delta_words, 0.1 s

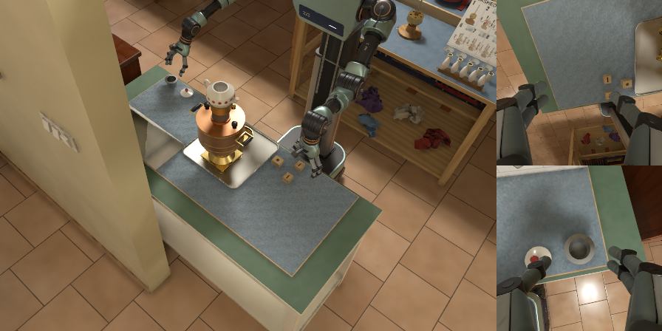R -321 1549 1797, -39 88 -27, -67 -6 74, 84, tips 0 -51 146, 12 51 147, -12 50 147. L 263 1352 1035, 0 100 -1, -57 1 82, 92, tips 0 55 145, 12 -55 146, -12 -54 147. Base. Camera 1664, 3 80 61, 100 -4 0

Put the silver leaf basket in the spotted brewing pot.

R left 6 down 12 near 3 open 1t500500500i500500499m500500500 L right 0 tipaway 0 close 1t500500500i500500500m500499500 B500500500
